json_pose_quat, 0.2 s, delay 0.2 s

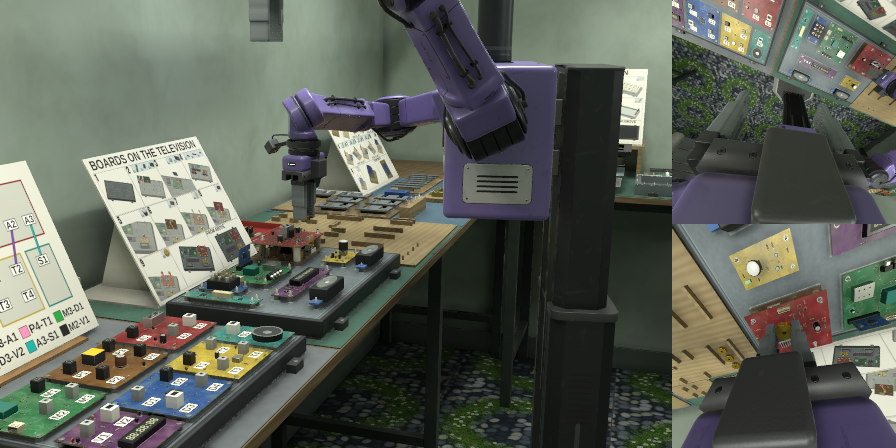R 413 -182 930, 0 0 -100, 35 94 0, 21. L 407 196 1287, 0 0 -100, 0 -100 0, 94. Base. Camera 133 1513 1275, 12 -97 -21, -99 -13 1
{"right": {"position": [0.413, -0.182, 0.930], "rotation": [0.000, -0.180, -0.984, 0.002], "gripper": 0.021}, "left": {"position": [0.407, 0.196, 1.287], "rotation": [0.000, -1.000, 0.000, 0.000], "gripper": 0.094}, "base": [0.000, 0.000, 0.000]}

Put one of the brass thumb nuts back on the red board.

{"right": {"position": [0.415, -0.122, 0.921], "rotation": [-0.001, 0.239, -0.971, 0.001], "gripper": 0.000}}
